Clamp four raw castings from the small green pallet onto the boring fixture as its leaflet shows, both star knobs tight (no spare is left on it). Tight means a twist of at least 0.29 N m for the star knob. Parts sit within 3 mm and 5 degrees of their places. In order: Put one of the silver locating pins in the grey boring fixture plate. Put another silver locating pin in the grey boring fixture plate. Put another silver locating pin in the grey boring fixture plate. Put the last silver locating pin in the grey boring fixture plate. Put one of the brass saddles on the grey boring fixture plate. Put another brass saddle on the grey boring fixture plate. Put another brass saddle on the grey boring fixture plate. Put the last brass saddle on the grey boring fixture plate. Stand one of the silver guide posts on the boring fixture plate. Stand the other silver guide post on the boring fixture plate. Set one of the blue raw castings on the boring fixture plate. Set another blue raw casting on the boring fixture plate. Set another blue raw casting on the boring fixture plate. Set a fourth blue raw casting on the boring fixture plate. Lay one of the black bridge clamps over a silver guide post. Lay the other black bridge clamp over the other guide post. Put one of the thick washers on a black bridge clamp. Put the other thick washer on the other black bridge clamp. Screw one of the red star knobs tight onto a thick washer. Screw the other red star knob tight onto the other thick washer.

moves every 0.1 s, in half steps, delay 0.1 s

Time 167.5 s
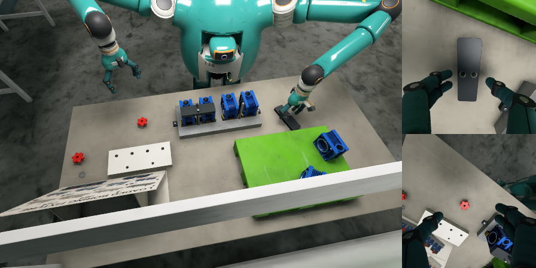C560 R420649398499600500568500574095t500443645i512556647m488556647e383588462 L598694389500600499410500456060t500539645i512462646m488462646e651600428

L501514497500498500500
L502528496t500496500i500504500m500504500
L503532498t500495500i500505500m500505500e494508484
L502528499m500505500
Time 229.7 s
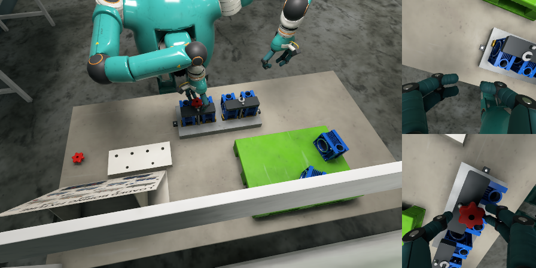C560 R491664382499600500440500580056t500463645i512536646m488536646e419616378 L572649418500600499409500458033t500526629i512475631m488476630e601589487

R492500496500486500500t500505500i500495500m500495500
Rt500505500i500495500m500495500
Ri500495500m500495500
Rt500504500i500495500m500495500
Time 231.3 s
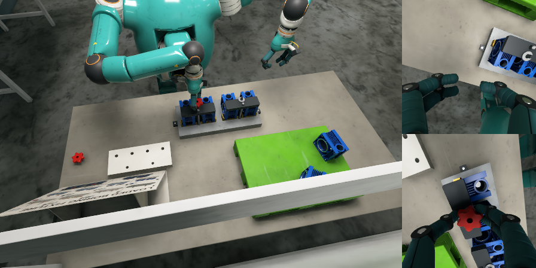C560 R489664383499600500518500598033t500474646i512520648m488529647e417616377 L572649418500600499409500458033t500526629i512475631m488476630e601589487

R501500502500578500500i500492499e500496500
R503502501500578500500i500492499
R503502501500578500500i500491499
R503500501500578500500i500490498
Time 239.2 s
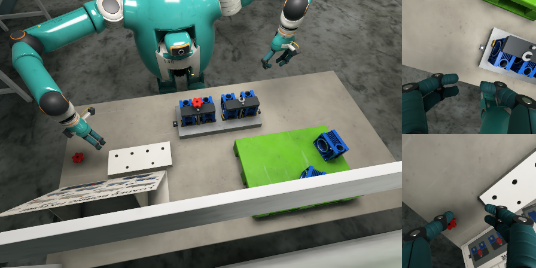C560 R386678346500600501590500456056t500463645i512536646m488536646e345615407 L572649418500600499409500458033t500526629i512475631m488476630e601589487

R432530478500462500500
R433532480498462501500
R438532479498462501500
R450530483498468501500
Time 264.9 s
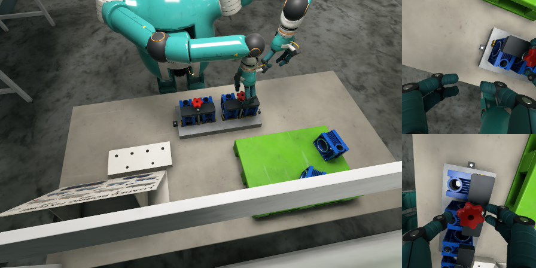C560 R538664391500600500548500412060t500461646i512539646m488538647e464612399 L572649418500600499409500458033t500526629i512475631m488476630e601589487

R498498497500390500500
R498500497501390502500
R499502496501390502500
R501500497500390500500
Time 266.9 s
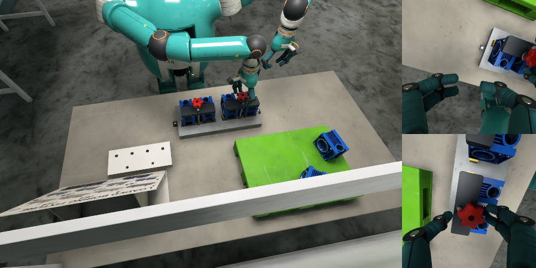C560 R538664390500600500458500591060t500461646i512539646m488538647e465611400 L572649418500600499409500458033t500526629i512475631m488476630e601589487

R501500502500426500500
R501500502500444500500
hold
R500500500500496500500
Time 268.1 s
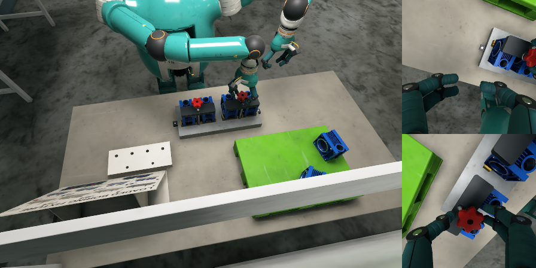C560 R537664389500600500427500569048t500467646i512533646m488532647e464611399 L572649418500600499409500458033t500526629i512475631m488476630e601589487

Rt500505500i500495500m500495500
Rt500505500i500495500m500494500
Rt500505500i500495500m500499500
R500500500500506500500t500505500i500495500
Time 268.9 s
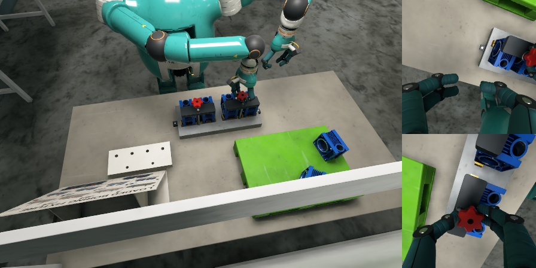C560 R537664389499600500452500588033t500475646i512523647m488528647e464611398 L572649418500600499409500458033t500526629i512475631m488476630e601589487

R499500506500578500500i500495500
R501500504500578500500t500500501i500494500e496496498
R499500503500578500500
R502500503499578498500i500493499
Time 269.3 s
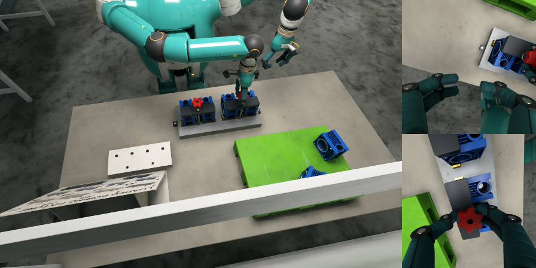C560 R536664391499600500508500600034t500473646i512521648m488528647e463611398 L572649418500600499409500458033t500526629i512475631m488476630e601589487

R502500503499578498500i500492499
R501500502502578499500t500500499
R503502501502578499500i500492499
R503502501500578500500i500491498e502494503
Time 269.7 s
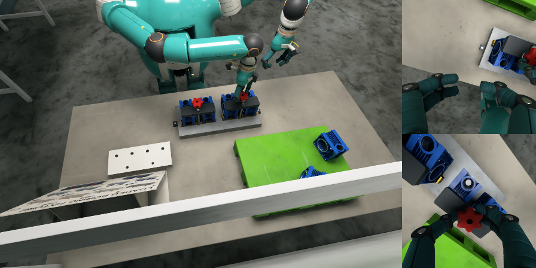C560 R536664392500600500561500579034t500472646i512519648m488528647e463612397 L572649418500600499409500458033t500526629i512475631m488476630e601589487

R502500499498578501500
R503500498498578501500i500491499
R503500498500580500500
R502500496500580500500i500491498
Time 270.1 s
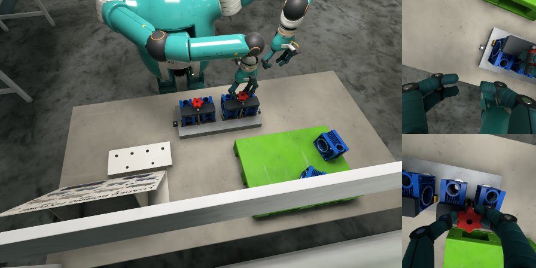C560 R537664393499600500595501532033t500472646i512516649m488528647e464611398 L572649418500600499409500458033t500526629i512475631m488476630e601589487

R502502496500578500500t500501500i500489498
R502502496500578500500
R501500494500578500500i500489498e501494502
R501500494498578501500t500513496i500485493m500490497
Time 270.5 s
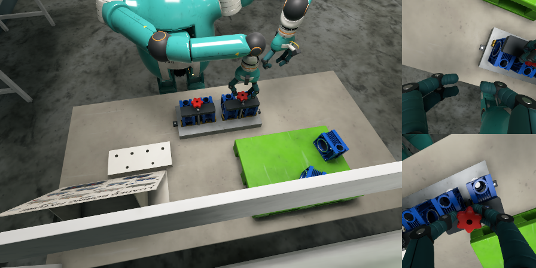C560 R539664393500600501597500475033t500471646i512514649m488528647e465612399 L572649418500600499409500458033t500526629i512475631m488476630e601589487

R501500494498578501500t500527490i500477488m500480494
R498500494500578500500t500536483i500470483m500473490
R498500494500580500500i500469483
R498500494500574500500i500468482m500474491
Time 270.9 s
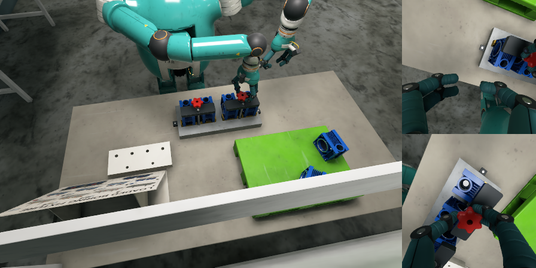C560 R540665392500600500567500426028t500474645i512514649m488525646e465612400 L573649418500600499409500458033t500526629i512475631m488476630e601589487

R497498495499546503500
Ri500467482
R494498499500504500500
hold
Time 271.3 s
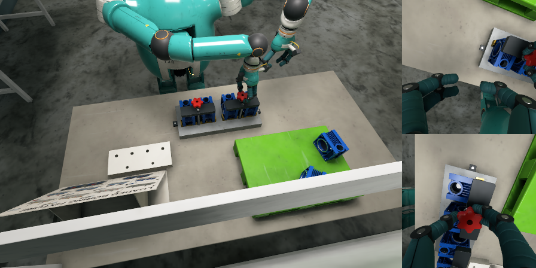C560 R540665392500600500544500410028t500474645i512513648m488525646e466612401 L573649418500600499409500458033t500526629i512475631m488476630e601589487

hold
R495500496501528502500
R497500495501560502500e502494503
R497498495501572502500
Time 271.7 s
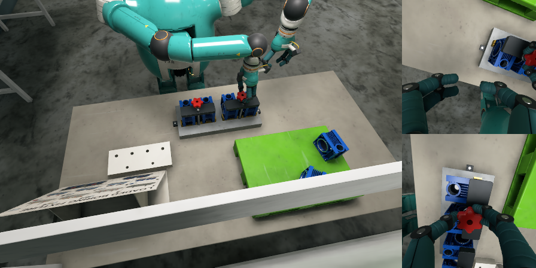C560 R540665392500600500530500405028t500474645i512513648m488525646e466612401 L573649418500600499409500458033t500526629i512475631m488476630e601589487

R495498496501572502500
R495500496501572502500
R495498496500572500500
R495498496500574500500
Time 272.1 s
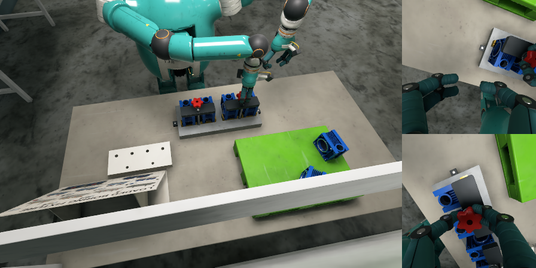C560 R540665390500600499477499403028t500474645i512513648m488525646e467612401 L573649418500600499409500458033t500526629i512475631m488476630e601589487

R493498497502574499500e498496494
R494500499503572501500
R494498499501572502500
R494498499500574500500
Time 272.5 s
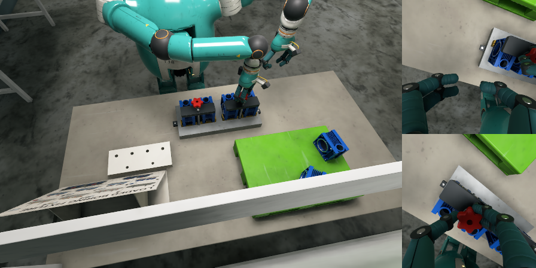C560 R540665389500600500430500428028t500474645i512513648m488525646e466611401 L572649418500600499409500458033t500526629i512475631m488476630e601589487

R496498501502570499500
R496498501502544499500
hold
hold
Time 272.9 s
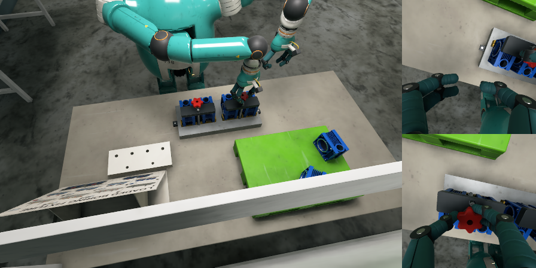C560 R539665389500600499409500459028t500474645i512513648m488525646e466612401 L572649418500600499409500458033t500526629i512475631m488476630e601589487

hold
Rt500518494i500483493m500486496
Rt500501500i500499500m500499500
Rt500499500i500501500m500501500
Rt500498500i500503500m500503500
Rt500498500i500504500m500504500
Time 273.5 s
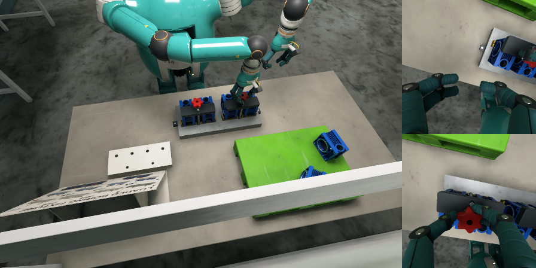C560 R539665389500600499408500460032t500471645i512514649m488527647e466612401 L572649418500600499409500458033t500526629i512475631m488476630e601589487

Rt500493500i500512499m500508500
Rt500487500i500525498m500512500
Rt500491500i500530497m500507500
R498500504t500498500i500527496m500502500
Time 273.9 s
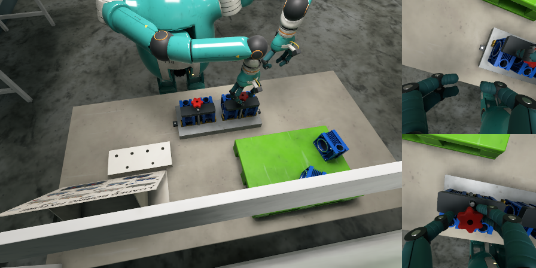C560 R539664389500600500408500460053t500462645i512527647m488536647e466612401 L572649418500600499409500458033t500526629i512475631m488476630e601589487

Rt500503500i500508499
R500490500t500503500i500497501
R500472500i500492502
R492450498500494500500
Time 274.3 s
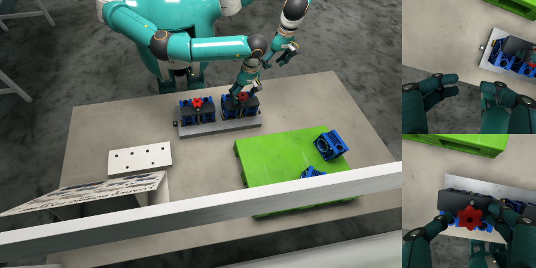C560 R539663389500600500408500460059t500463645i512541646m488537647e466612401 L572649418500600499409500458033t500526629i512475631m488476630e601589487

R477436498500482500500e479460483
R458434499500472500500
R444438499500466500500
R435444500501466502500
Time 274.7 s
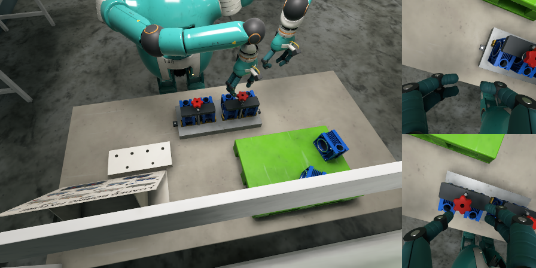C560 R533650389500600499415500447056t500463645i512536647m488537647e461605397 L572649418500600499409500458033t500526629i512475631m488476630e601589487

R434446499501466502500e438466465
R440454497501470502500e442462471
R451464499501478502500e454466482
R469480501501486502500e473476492
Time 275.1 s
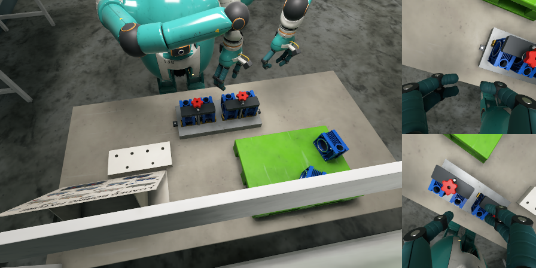C560 R519639389500600499430500429056t500463645i512536647m488537647e448598389 L572649418500600499409500458033t500526629i512475631m488476630e601589487

R488490501
hold
hold
hold
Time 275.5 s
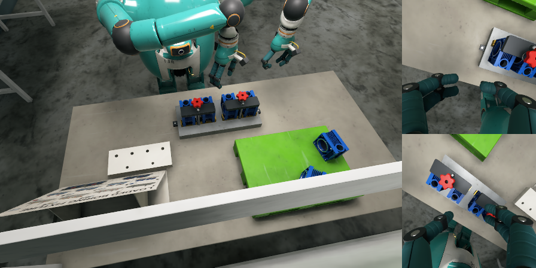C560 R516637389499600500433499426056t500463645i512536647m488537647e444595387 L572649418500600499409500458033t500526629i512475631m488476630e601589487

hold
hold
R500500500
hold
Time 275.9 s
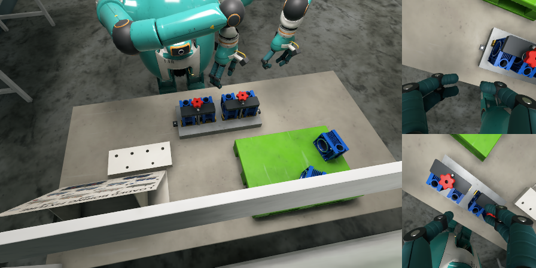C560 R516637389499600500433499426056t500463645i512536647m488537647e444595387 L572649418500600499409500458033t500526629i512475631m488476630e601589487

hold
hold
hold
hold
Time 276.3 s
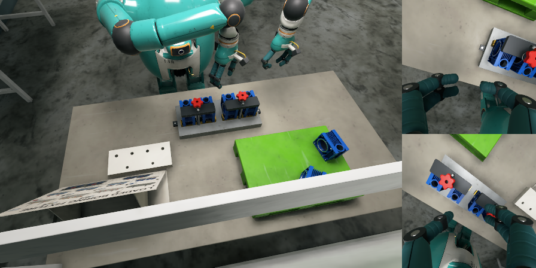C560 R516637389499600500433499426056t500463645i512536647m488537647e444595387 L572649418500600499409500458033t500526629i512475631m488476630e601589487

done
